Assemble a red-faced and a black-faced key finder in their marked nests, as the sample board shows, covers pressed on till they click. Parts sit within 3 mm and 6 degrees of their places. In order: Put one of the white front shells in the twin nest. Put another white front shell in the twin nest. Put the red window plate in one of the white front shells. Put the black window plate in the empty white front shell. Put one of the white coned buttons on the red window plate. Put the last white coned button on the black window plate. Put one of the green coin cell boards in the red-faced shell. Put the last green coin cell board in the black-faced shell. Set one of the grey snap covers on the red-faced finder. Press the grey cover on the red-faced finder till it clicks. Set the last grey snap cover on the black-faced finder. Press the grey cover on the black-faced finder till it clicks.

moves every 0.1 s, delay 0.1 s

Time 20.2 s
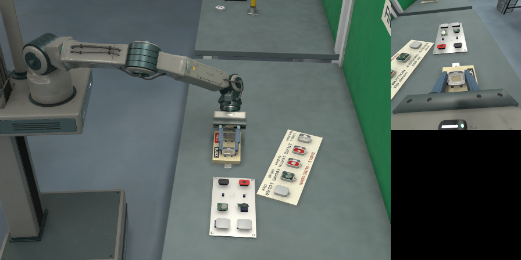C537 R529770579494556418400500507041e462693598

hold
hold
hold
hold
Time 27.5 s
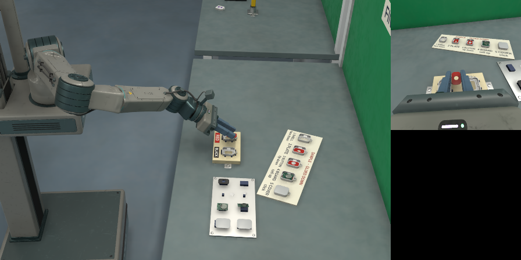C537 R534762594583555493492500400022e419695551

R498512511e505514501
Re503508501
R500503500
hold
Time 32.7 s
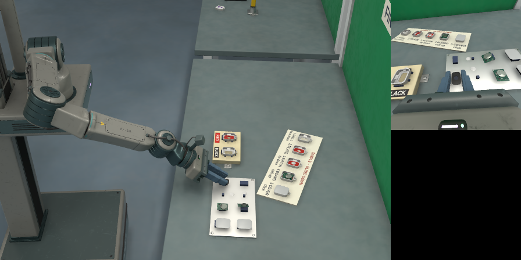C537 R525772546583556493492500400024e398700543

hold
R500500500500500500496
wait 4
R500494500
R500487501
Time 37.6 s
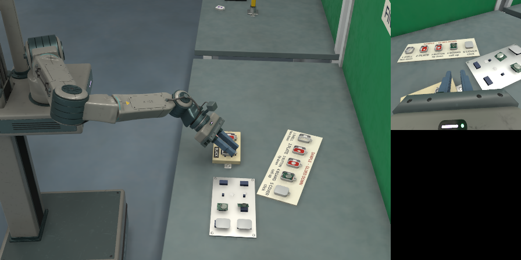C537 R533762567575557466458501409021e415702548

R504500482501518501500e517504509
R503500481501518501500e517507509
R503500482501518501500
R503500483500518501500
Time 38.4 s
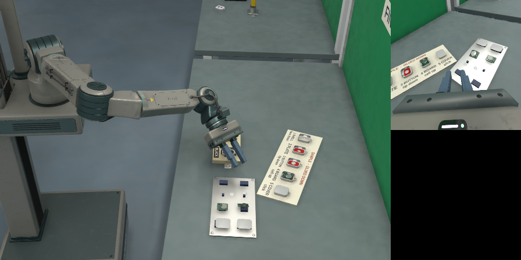C537 R536762551545560434417502445021e431706557

R503500482500518501500e521506517
R503501481501518501500
R504501479501518500500
R504503479500518500500
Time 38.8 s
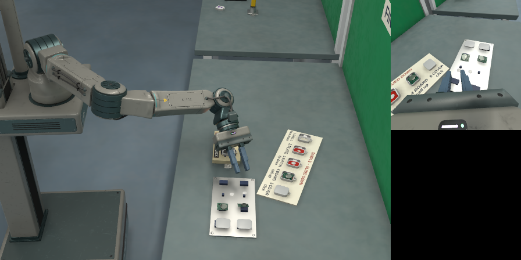C537 R537762543525561425405501469021e440708565

R504508479500517501500
R504512481501515501500
R502513488500509500500e516516519
R500513495500504500500
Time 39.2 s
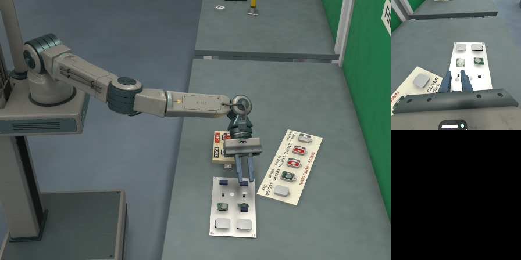C537 R539765534505562421400500494021e450712576

R499508498
hold
hold
R500500500
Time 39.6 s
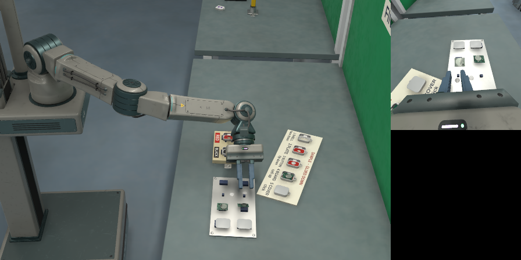C537 R539769533502562421400500498021e452716578

hold
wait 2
R500503500
R499507500
R499510500
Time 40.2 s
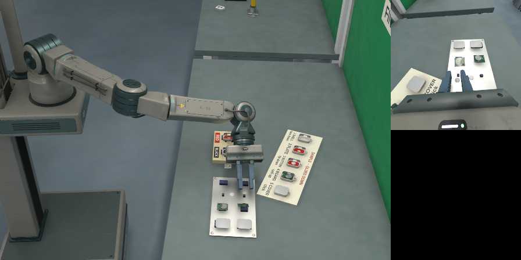C537 R539770533502562421400500498021e452716578

R499511500
R499509500
R499506500
hold
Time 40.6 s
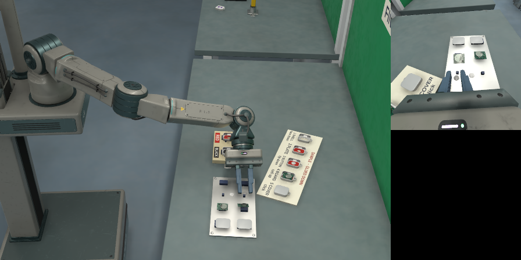C537 R539774533502562421400500498021e452718579

R500501500
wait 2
R500501500500500500497
R500501500500500500496
hold
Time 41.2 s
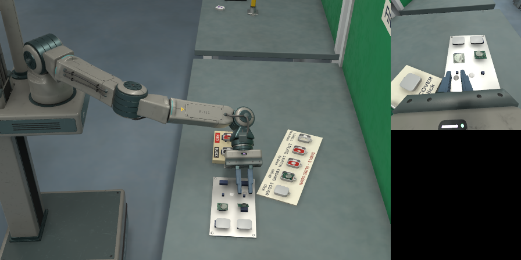C537 R538774533502561421400500498019e452718579

R501501500500500500497
hold
R501501500500500500497
hold
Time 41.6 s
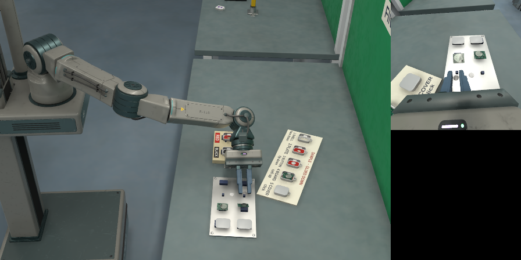C537 R538774533501561421400500498015e452718579

R500501500500500500497
hold
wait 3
R500494500
R500487501
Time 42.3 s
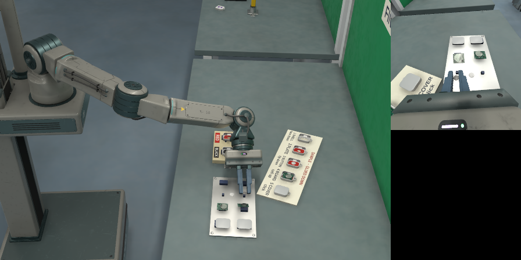C537 R538774533501561421400500498012e452718579

R499475506500498500500e493488490
R498469513500496500500
R497474527500494499500
R496485541500491500500e490485487
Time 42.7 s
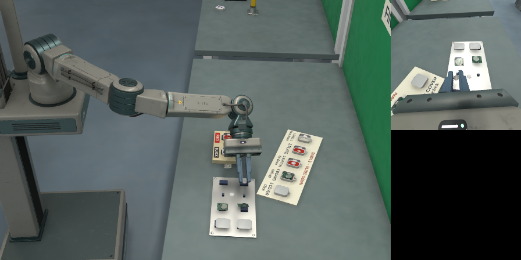C537 R538764537505561421400500494012e450713575

R494495548500489500500e491492489
R494499549500488500500e492496491
R494500550501487500500e496496493
R495501551501487500500
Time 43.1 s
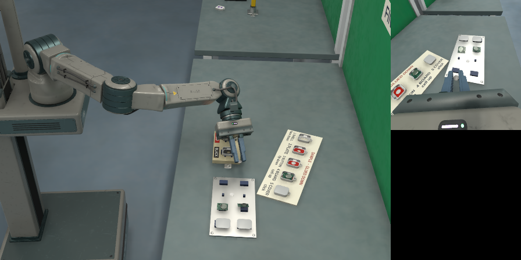C537 R536761557518561423403500477012e445708570

R494501550500487500500e501483502
R494501550500487501500e504485505
R494501550500488501500e505493506
R494502549500489500500e507498508
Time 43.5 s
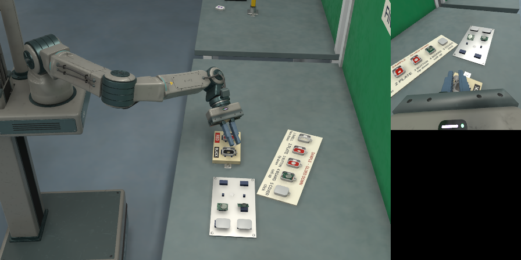C537 R534761579533561428409500458012e445703571

R494504546500491500500e508502509
R495505540500493500500e510497512
R498509526501496500500e509492512
R499511512500498501500e506493509
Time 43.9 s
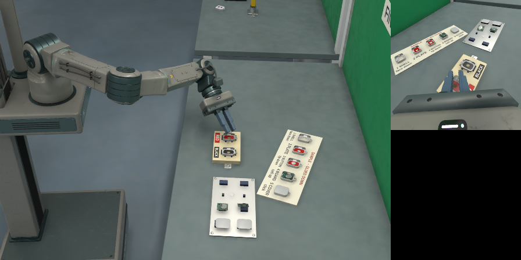C537 R531764598542561433415500447012e449702575

R500507503500499501500
hold
R500500500
hold
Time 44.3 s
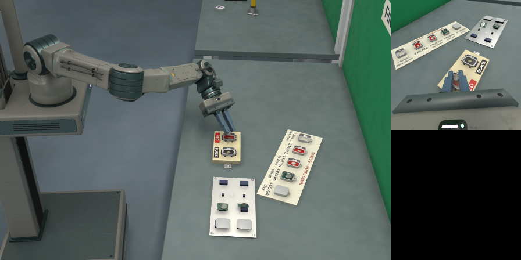C537 R531766599542562433416500446012e451701577

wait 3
R500503500
R500507500
R500509501
R500509501
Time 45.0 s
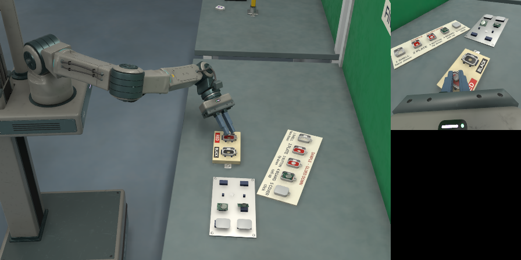C537 R531768599542562433416500446012e451702577

R500507500
R500504500
hold
R500500500
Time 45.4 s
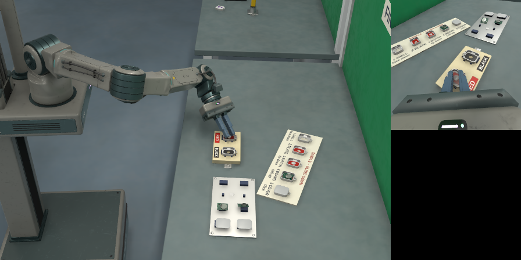C537 R531771600542562433416500446012e451703578

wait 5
R500500499500501500500
R500500499500502500500
hold
hold
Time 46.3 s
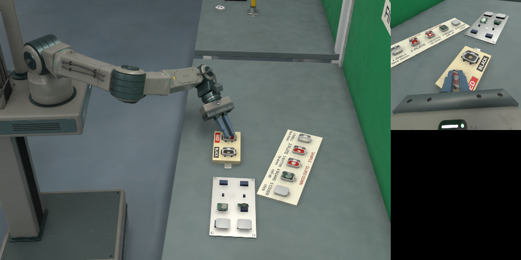C537 R531771599541562433415500448012e452703578

hold
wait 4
R500500500500500499503
hold
R500500500500500500500
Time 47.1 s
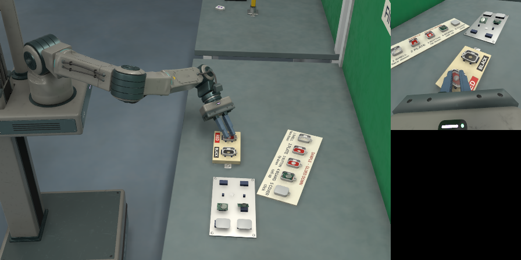C537 R531771599541561433415500448015e452703578

hold
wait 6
R500493500e498500497
R500486498
R499481488
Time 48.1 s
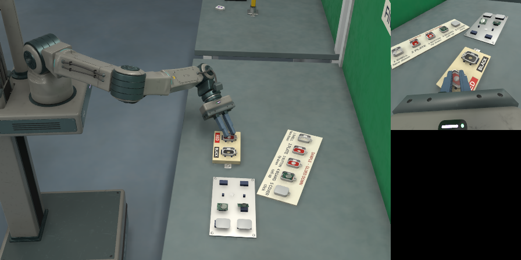C537 R532768599541561433415500448015e451703578

R499480476500500500505
R499485463e481490479
R499494454e478497476
R499499451e477496477
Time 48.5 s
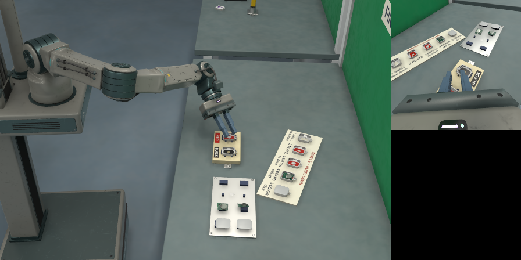C537 R531762587541561433415500448020e446698572

R500500450e478497479
R499501450e479499481
R499501450e480499483
R499500451e480500484
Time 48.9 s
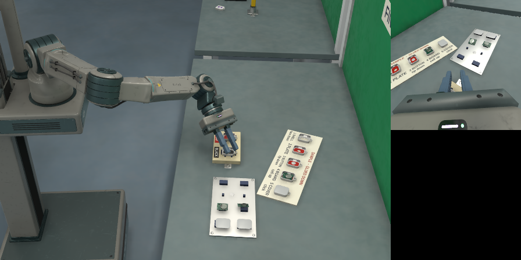C537 R531762565541561433415500448020e437697563

R499500451e480500485
R499501450e482501487
R499502452e485504489
R499508458e490507492
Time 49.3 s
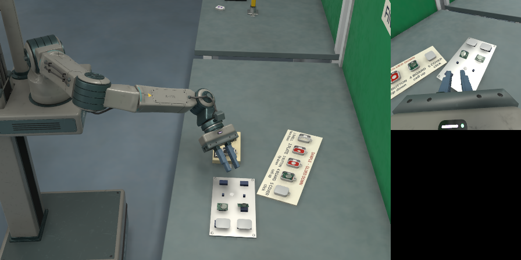C537 R530762544541561433415500448020e428697557

R500515466e492510494
R500517480e498513497
R500515493
R500508500
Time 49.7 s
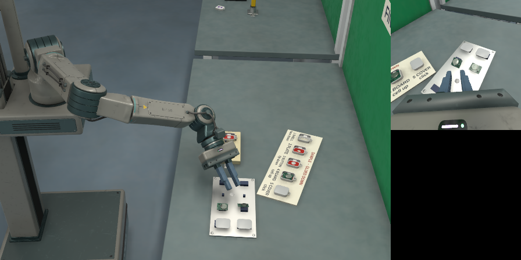C537 R530768532541562433415500448020e425701554

R500503501
hold
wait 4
R500503500
R500506500
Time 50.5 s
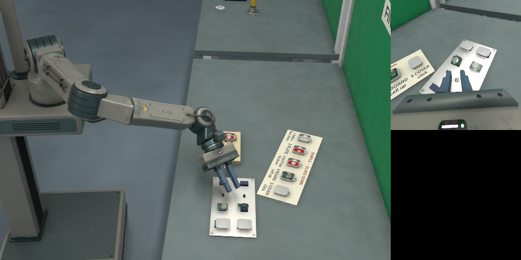C537 R530770532541561433415500448020e425702554

R500509500
R500510500
R500508500
R500505500
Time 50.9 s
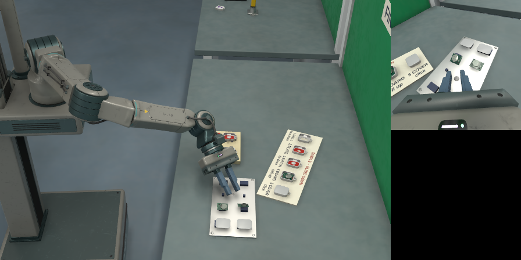C537 R530773532541561433415500448020e426704554

hold
hold
R499501500
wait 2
R499501500500500501497
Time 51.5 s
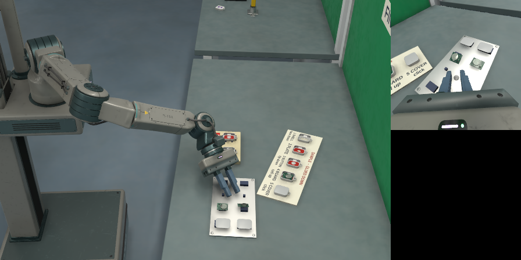C537 R530774532542561433415500448020e426705554

hold
R501501501501500500497
hold
R500501500500500500497
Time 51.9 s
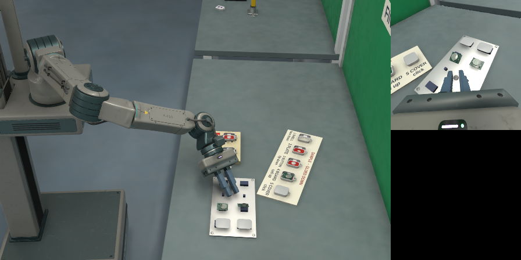C537 R530774532541561433415500448014e426704554

R500501500500500500500
hold
hold
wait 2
R501495501e498499499
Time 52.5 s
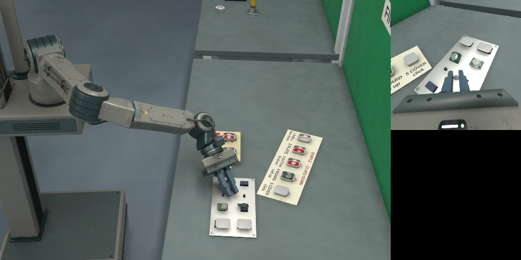C537 R530774532541561433415500448013e426704554

R501486502e498494499
R500474507e496485499
R499468516e499481501
R499475531e503483504
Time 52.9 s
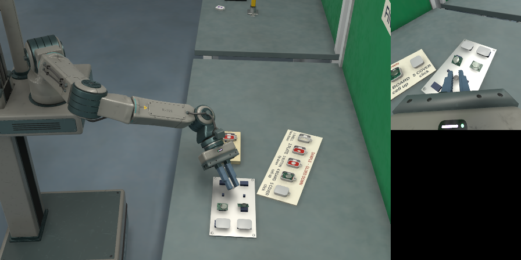C537 R530767534541562433415500448013e425702554

R500487544e510489508
R501496551500499500500e515494511
R501499552e518498513
R500501551e519501514
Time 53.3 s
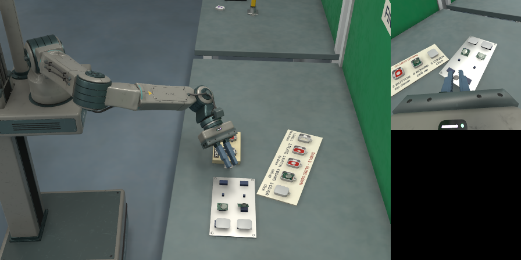C537 R530762553542562433415500447013e429696557

R500502551e521502516
R500504548e520504516
R499507542e519505516
R499511527e513507511
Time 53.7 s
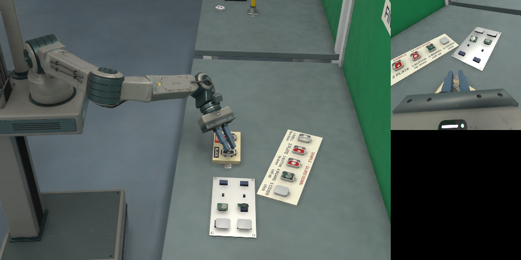C537 R530763574542561433415500447013e437697563

R500512512e507509505
R500509503
hold
hold
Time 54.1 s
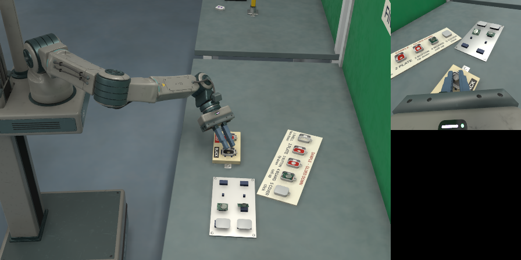C537 R530767579542561433415500447013e441700567

hold
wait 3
R500502500
R500505500
R500507500
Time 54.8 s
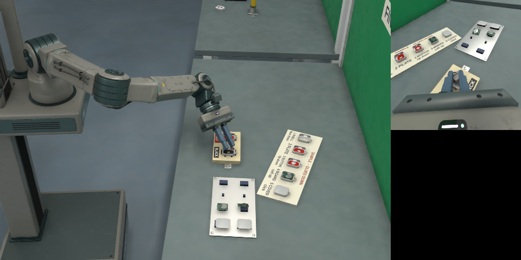C537 R530767579542562433415500447013e441700567

R500507500
R500505500
R500503500
hold
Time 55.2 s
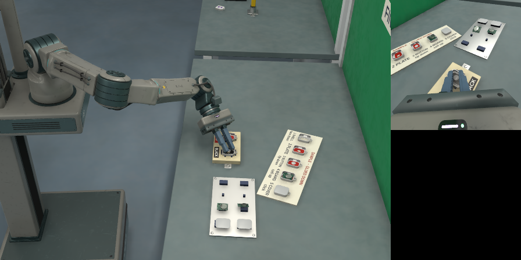C537 R530770579542562433415500447013e442701567

hold
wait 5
R500500500500499500500
R500500500500498500500
hold
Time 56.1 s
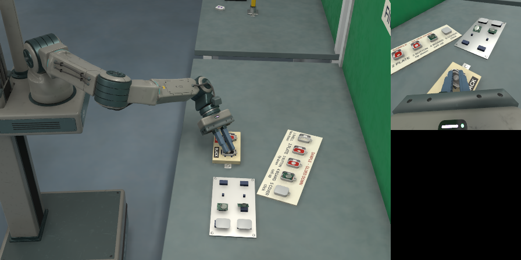C537 R530770579542562434416500446013e442702567

hold
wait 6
R500500500500500500503
hold
hold
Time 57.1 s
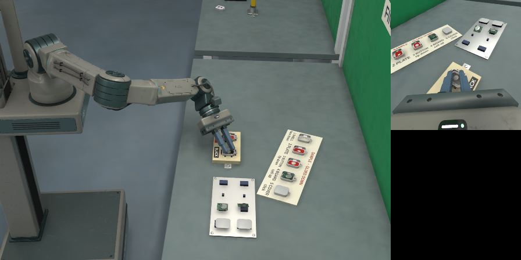C537 R530770579543562434416500446016e441701566

hold
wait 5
R500496500501500501500
R500493500502499502500
R500494500505498505500e494497495
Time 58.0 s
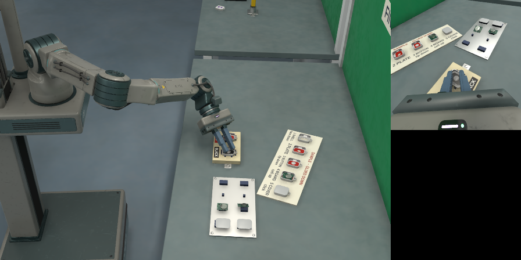C537 R530769579543563435416500445016e441701566

R500497500509497508500
R500499499512496510500
R500499499512496511500
R500500501513495511500
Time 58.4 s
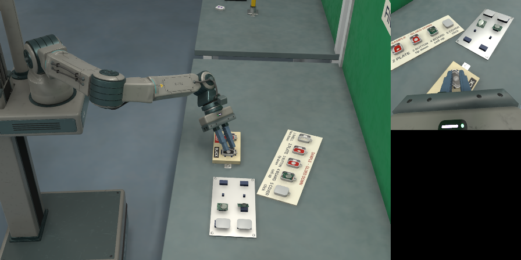C537 R530768579537576446419498441016e438699564

R500501501513495511500e495504495
R499501500513496511500
R499501501513496511484
R499501502513495511500
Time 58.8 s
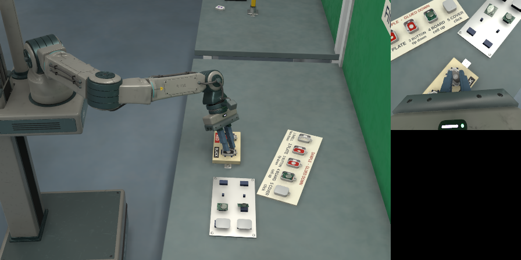C537 R530769580526590464424497436016e437700562

R499501501513495511500
R499501501513495511500e507511504
R499502502513495511500
R499502502512496510500
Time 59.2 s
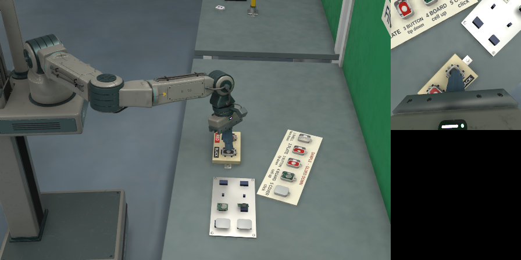C537 R529769580513598485429498429000e438702563

R499501502511496509500
R498501502508497507500
R499501501505498505500
hold
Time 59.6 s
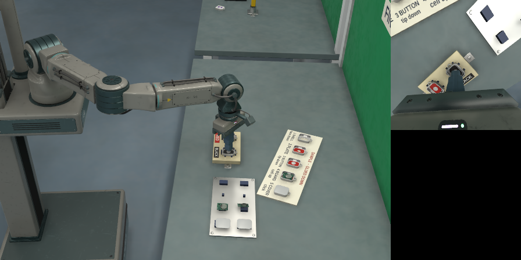C537 R529770581501600499433500426000e441705566

hold
hold
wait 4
R500502501
R499505501
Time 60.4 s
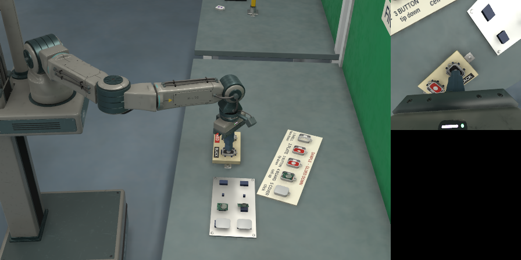C537 R529770581500600500433500426000e442706567

R499506501
R500505500
R500504500
R500503500
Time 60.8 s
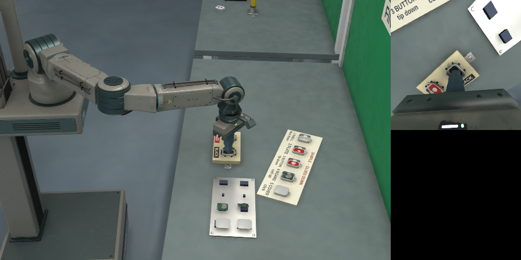C537 R529772581500600500433500426000e442707567

R500502500
hold
hold
hold
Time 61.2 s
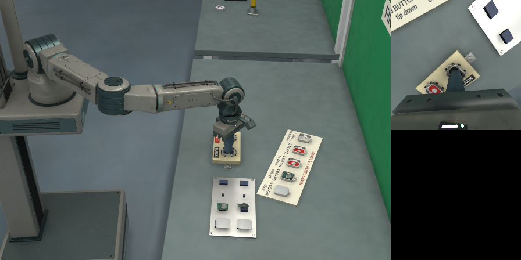C537 R529772581500600500433500426000e442707567

R501501499
hold
R501501499
R500500499
R500498499
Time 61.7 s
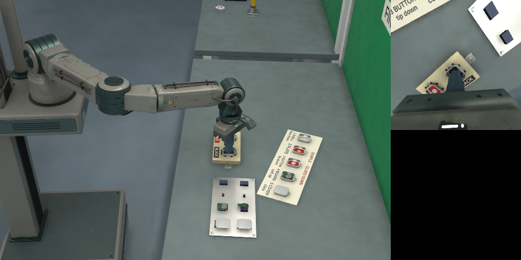C537 R529772581500600500433500425000e442707567

R500495500
R499492502e499499499
R499493502
R500497500
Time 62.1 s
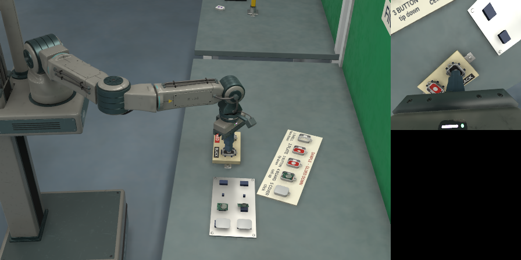C537 R529770581500600500433500426000e442706567

hold
hold
hold
R500499500500501500522
hold
